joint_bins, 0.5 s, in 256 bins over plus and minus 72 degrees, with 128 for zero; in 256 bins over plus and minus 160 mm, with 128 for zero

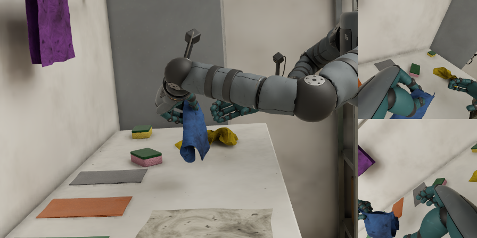R joints 37 71 -76 143 -31 -49 172, 407 -87 162, 48 84 -26, 87 -50 0, 80, tips 15 -1 124, 21 94 125, 4 94 125, -13 94 122, -28 96 107. L joints 66 45 -54 77 120 -66 8, 496 83 208, -41 -71 -57, -87 50 0, 0, tips 15 -35 124, 21 -50 126, 8 -51 125, -13 -48 122, -27 -48 109. Torso joints 770. Camera 380 1201 401, 13 -97 -19, -99 -11 -8

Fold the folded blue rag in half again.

128 128 128 128 128 128 128 211 128 128 128 128 128 128 128 128 128 128 128 128 128 128 128 128 128 128 128 128 128 128 0 128 128 128 128 128 128 128 128 128 128 128 128 128 128 128 128
